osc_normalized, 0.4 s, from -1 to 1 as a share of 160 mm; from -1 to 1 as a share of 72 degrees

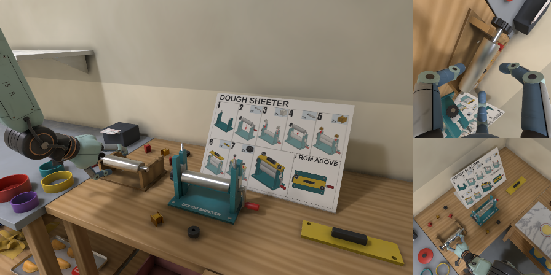R 526 33 105, 81 -11 -58, 57 -9 82, 71, tips 0 -44 147, 38 22 147, -37 22 147. Base. Camera -35 -432 448, 89 25 -39, 26 -96 -2

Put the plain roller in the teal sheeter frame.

[0.130, -0.040, -0.084, 0.000, 0.000, 0.000, -0.01, 0.000, 0.000, 0.000, 0.000, 0.000, 0.000, 0.000, 0.000, 0.000, 0.000, 0.000, 0.000]
